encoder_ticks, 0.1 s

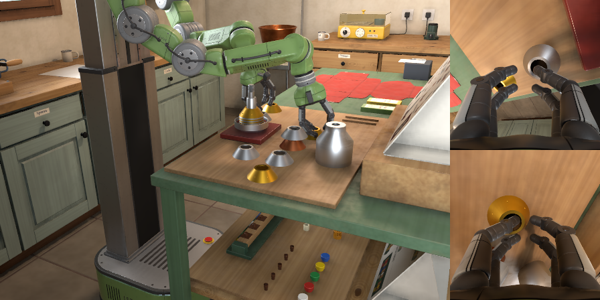R joints -25 21 22 56 148 98 155, 616 47 39, 29 10 -95, 89 33 31, 15, tips 18 -15 147, 18 16 147, -18 16 147, -18 -16 147. L joints -22 -53 76 79 119 122 -143, 370 163 61, 15 27 -95, -48 -82 -31, 26, tips 19 21 147, 18 -21 146, -18 -21 147, -18 21 147. Torso joints 730. Base. Camera 974 -1160 481, -46 80 -38, 87 49 -3
1759,2292,2300,2687,3732,3167,3814,15,18,-15,147,18,16,147,-18,16,147,-18,-16,147,1794,1443,2911,2946,3407,3441,418,26,19,21,147,18,-21,146,-18,-21,147,-18,21,147,730,0,0,2048

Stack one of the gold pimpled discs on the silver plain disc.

1760,2291,2295,2686,3738,3155,3818,6,18,-10,147,18,11,147,-18,11,147,-18,-11,147,1794,1442,2912,2946,3407,3441,418,26,19,21,147,18,-21,147,-18,-21,147,-18,21,146,730,0,0,2048
